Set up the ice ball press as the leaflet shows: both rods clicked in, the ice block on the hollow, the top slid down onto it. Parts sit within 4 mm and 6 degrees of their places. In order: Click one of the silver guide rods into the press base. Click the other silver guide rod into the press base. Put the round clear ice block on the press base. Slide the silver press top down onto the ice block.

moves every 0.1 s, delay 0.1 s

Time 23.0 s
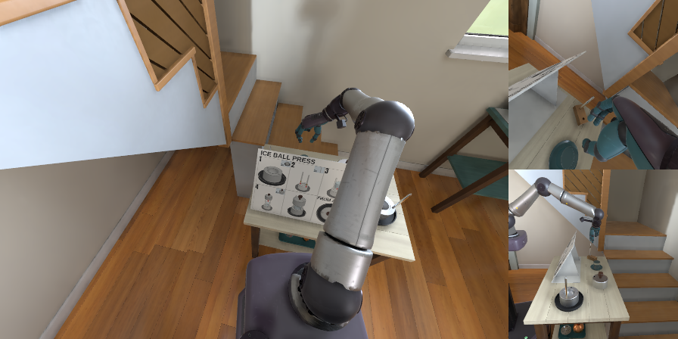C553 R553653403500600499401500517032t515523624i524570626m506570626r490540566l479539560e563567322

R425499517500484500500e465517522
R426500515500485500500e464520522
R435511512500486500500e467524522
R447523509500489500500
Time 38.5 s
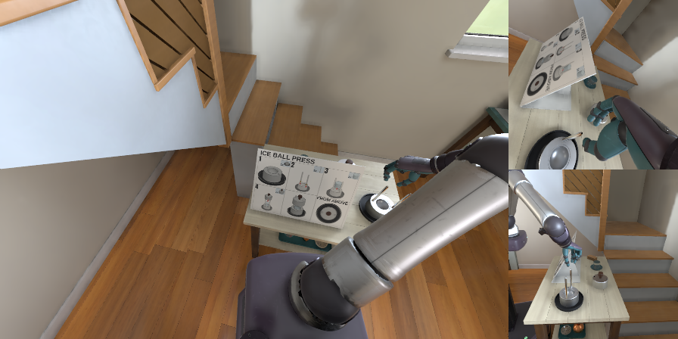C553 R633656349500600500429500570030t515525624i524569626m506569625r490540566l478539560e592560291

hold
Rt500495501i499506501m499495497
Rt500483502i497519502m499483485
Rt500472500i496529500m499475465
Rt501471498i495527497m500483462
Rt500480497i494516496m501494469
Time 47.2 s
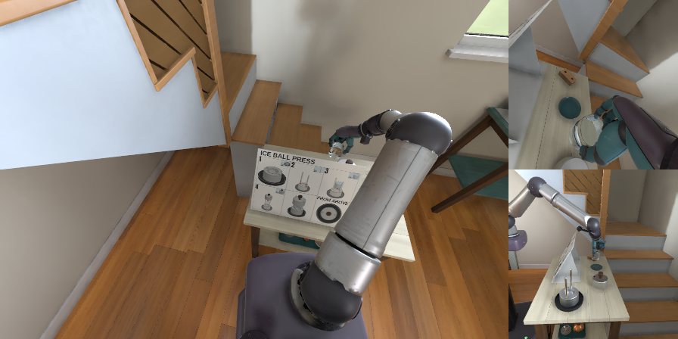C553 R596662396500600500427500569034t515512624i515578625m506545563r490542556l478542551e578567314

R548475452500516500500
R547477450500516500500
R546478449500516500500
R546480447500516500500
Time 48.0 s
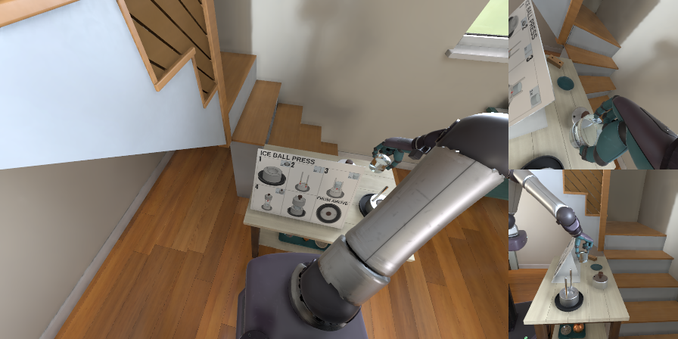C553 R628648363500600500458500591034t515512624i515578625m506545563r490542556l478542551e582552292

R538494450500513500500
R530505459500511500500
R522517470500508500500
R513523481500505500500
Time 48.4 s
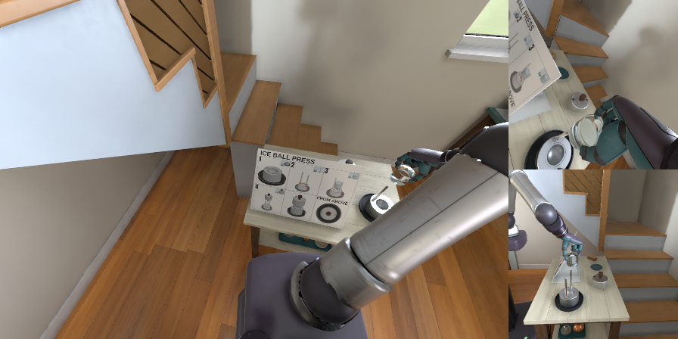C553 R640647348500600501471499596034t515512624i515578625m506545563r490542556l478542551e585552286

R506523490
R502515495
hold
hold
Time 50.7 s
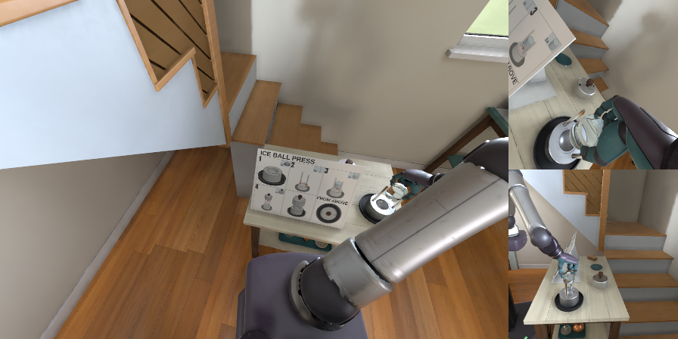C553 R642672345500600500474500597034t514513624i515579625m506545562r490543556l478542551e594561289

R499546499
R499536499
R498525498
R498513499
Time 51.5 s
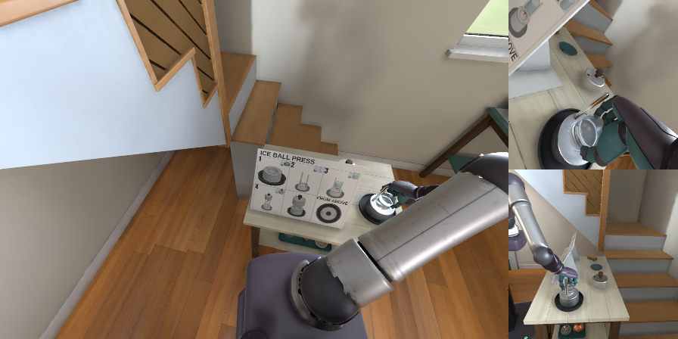C553 R642687345500600500474500597034t514513624i515579625m506545562r490543556l478542551e601570290

hold
Rt502516498i502484497
Rt501506500i501494500
Rt500499500i500501500
R499499499t499497500i499503500
Rt500495500i500505500
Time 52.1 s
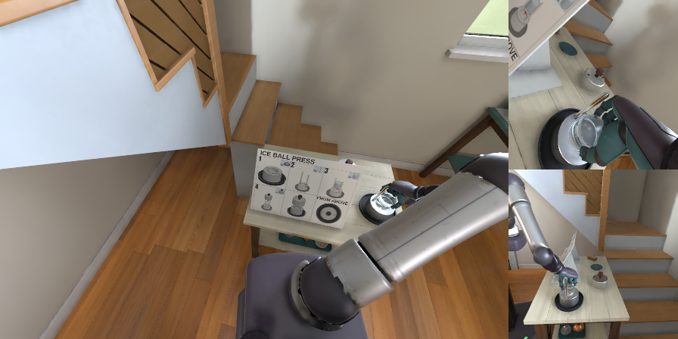C553 R642687345500600500474500597038t514510624i515581625m506545562r490543556l478542551e601570290

Rt500494500i500508500m500499505r500498504l501498502
Rt500497500i500505500m500499506r500499504l500499503
Rt501499500m500500506r500498507l500498506
Rm500500506r500499505
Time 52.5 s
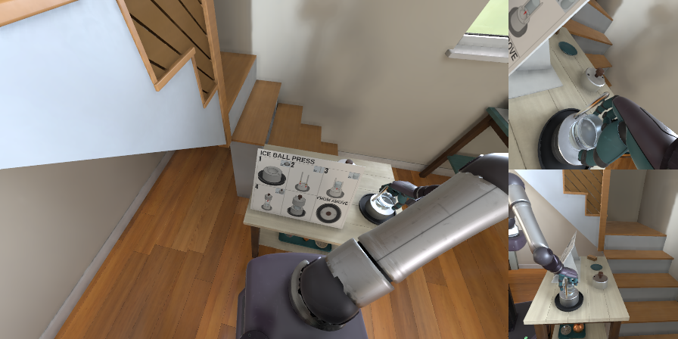C553 R642687345500600500474500597045t514506624i515587625m506544568r490541561l478540555e601570290

Rm500500505r500500503l500500502
Rm500500504r500500502l501500502
Rt500501500m500500502r500500502
Rr500500502
Rl500500501
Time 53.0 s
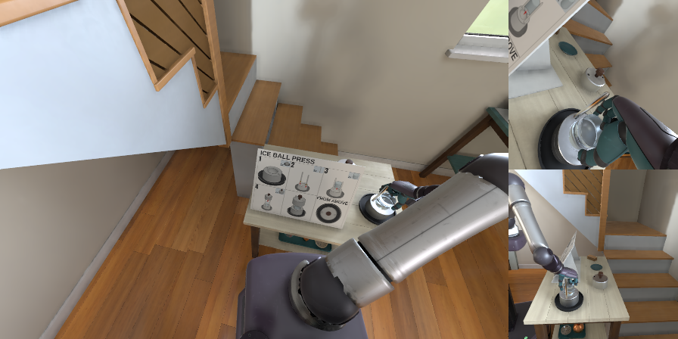C553 R642687345500600500474500597045t515506624i515587625m506544574r490540565l479539558e601570290

hold
R499497499
R499488499
R499476499
R499459499
R499445499t500505500i500495500
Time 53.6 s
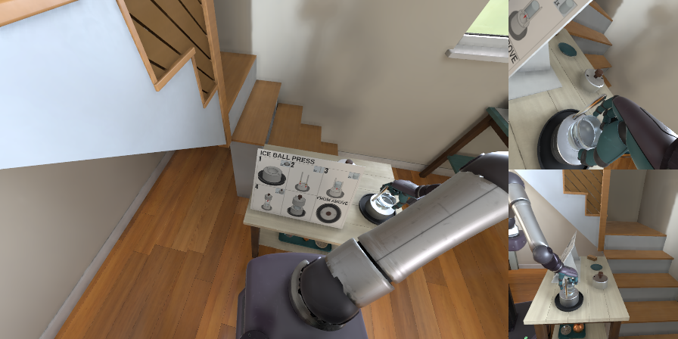C553 R642684345500600500474500596044t515506624i515587625m506544574r490541566l478539559e600568290

R498436500e472467496
R498435502t500504500i500495500
R495445509500501500500t500504500i500496500
R491460518500502500500t500501500i500498500
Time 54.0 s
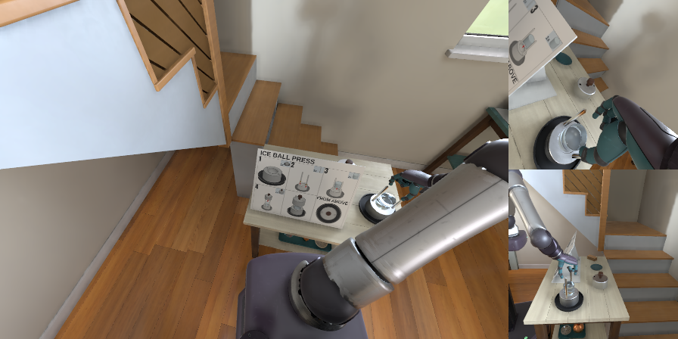C553 R642663346500600501474500597037t515511624i515582625m506544574r490541566l478539559e590556288

R485477531500503500500t500508499i501492499m500500499r500500499l500500499
R480491543500504500500t500502500i500497500m500499500r500499500l501500500
R475501553500505500500t501510499i501491499m500500498r500500499l501500499
R472507560500505500500t500498500i500504500m500500501r500500501l500500501
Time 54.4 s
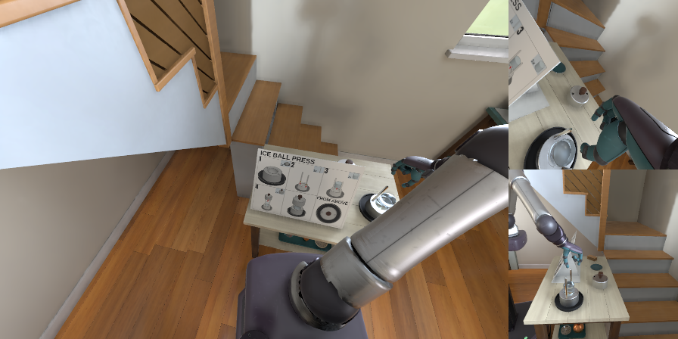C553 R638656354500600500477500597028t515516624i515576625m506544574r490540565l479539559e586554290

R471511563500506500500
R471514564500506500500
R471517563500506500500
R471519561500506500500
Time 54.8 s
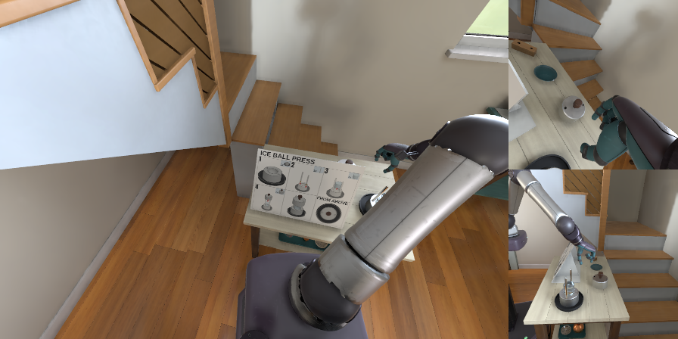C553 R630659373500600500483500598031t515515624i515579625m506544574r490540566l478539560e583558300

R473521557500505499500e487523536
R476523551501505499500e488525534
R481530539
R487537526501503500500
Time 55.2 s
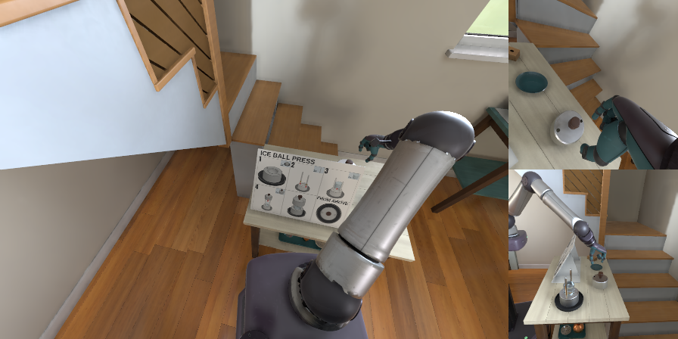C553 R621667394500600499489501599032t515515624i515580625m506544575r490540566l478539560e579567313

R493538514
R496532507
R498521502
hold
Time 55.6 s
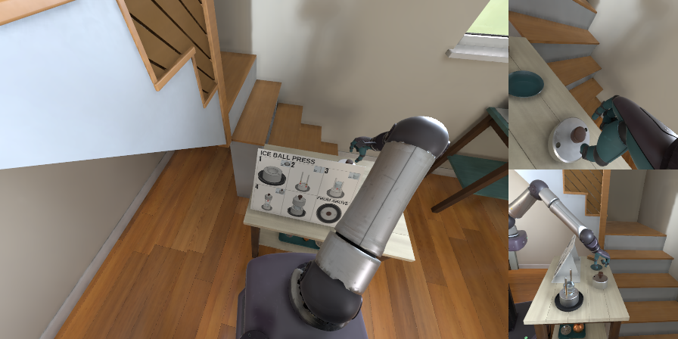C553 R618677399500600499491500600032t515515624i515580625m506544575r490540566l478539560e580573317

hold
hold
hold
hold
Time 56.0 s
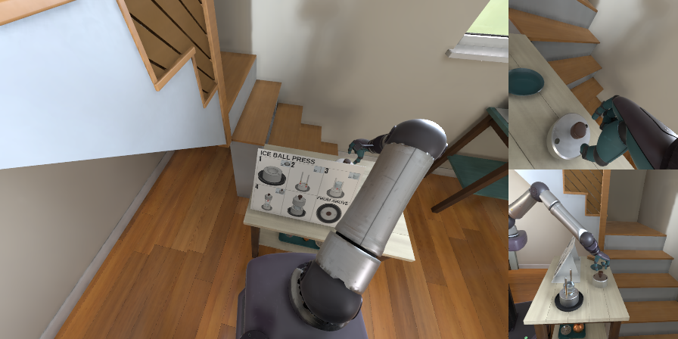C553 R618680399500600500491500600032t515515624i515580625m506544575r490540566l478539560e581574317

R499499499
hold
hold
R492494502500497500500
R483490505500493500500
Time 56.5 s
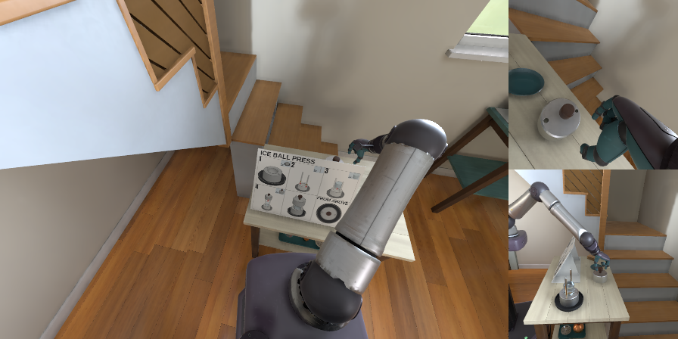C553 R618680399500600500491500600032t515515624i515580625m506544575r490540566l478539560e581574317

R472491509500488499500
R466495511500485499500
R467502511500485500500
R473506509500488500500
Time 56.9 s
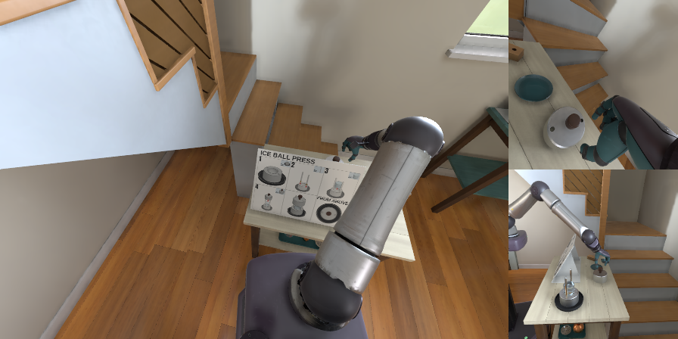C553 R609678403500600500476500597032t515515624i515580625m506544575r490540566l478539560e579573318

R484507505
hold
hold
R498500499500499500500
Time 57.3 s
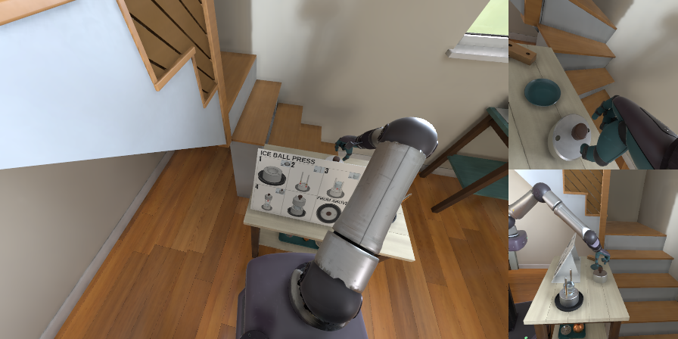C553 R605680404500600500471500596032t515515624i515580625m506544575r490540566l478539560e578575319

hold
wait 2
R497507500t500503500i500498500
R495516500t500508500i500493500m500500498r500500498l501500499
R495525500t500503500i500498500m500500499r500500499l501500500
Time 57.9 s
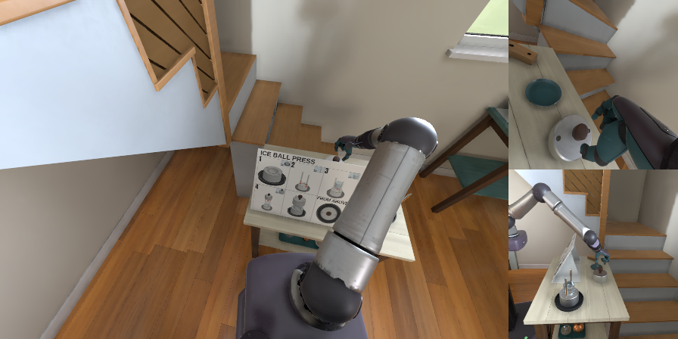C553 R604681404500600500470501595030t515516624i515578625m506544574r490540566l478539560e579576320

R497529500t500508499i500493499m500500498r500500498l500500499e505518508
R499529499t500503500i500496500m500500501r500500501l500500501e505519508
R499525499
R499516499t500497501i500497501
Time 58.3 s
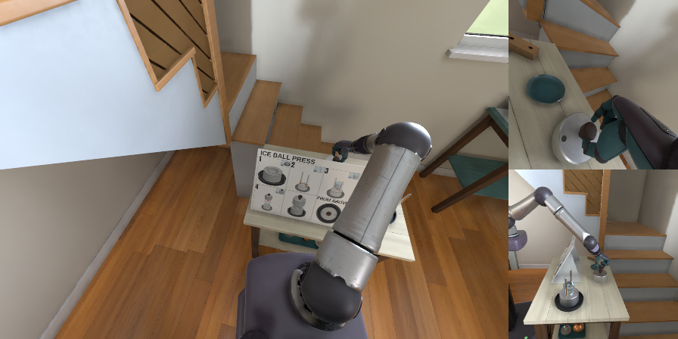C553 R603691405500600499470501595020t515522624i515572625m506543573r490540565l479539559e580582322

R499508499
Ri500496500
Ri500495500
Ri500495500
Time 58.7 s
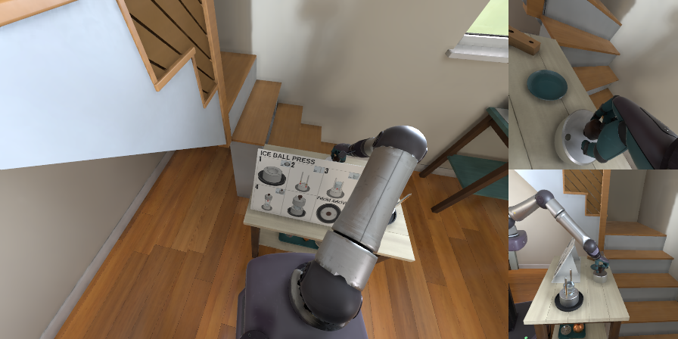C553 R603694405500600500470501595021t515520624i515569626m506543574r490540566l479539560e581583323

Ri500495500
hold
Rt500507499i500494498m500500499r500500499l500500499
Rt501514497i502488496m500500497r500500497l500500497
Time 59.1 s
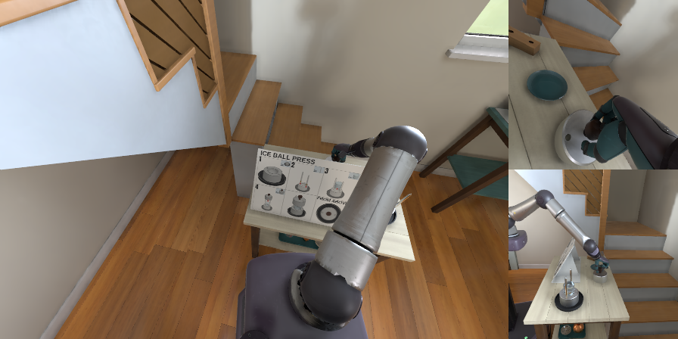C553 R603694405500600500470501595018t515521624i515564626m506543574r490540566l479539560e581583323

Rt501518496i502484494l501500497
Ri502485495m500500497r500500497
Ri502485495m500500497r500500497l501500498
Rm500500497r500500497l500500498
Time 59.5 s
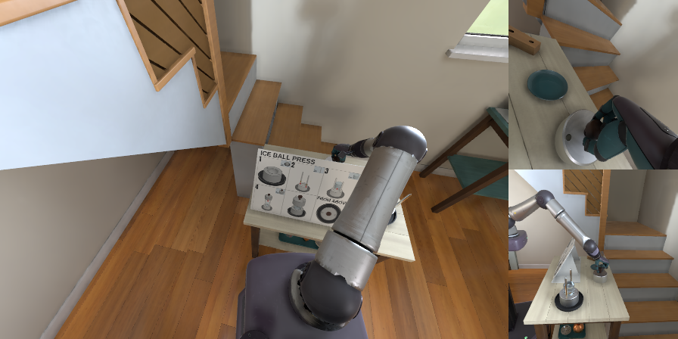C553 R603694404500600499470501595012t515526624i515562624m506544570r490540563l479539557e581583323

Rm500500497r500500497l500500498
R500496499m500500497r500500497l500500498
R500489499
R501479499m500500497r500501498l500501498
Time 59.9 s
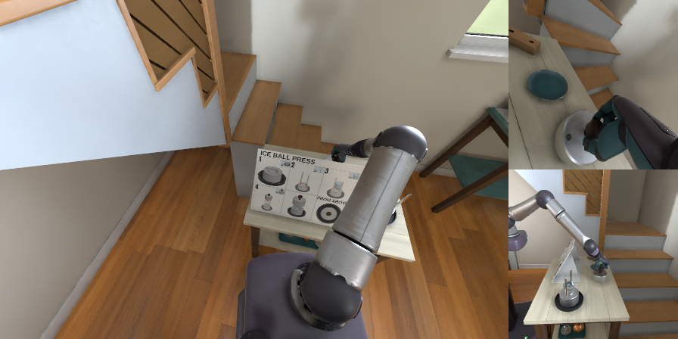C553 R603694404500600499470501595012t515526624i515562624m506544566r491540559l479539554e581583323

R502464498501502500500
R504451495501505500500
R510444488501511500500t501515496m500501498r499501499l500501499
R516445482500516500500
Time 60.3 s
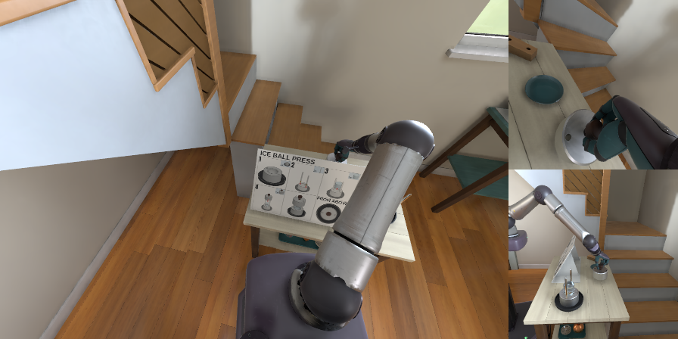C553 R604682403500600500475500597013t515526624i515562624m507544564r490541557l479541552e578574319

R522449476500521500500
R524453472500524500500r500501499l500501499
R526455470500525500500
R525456469500526500500e476468483
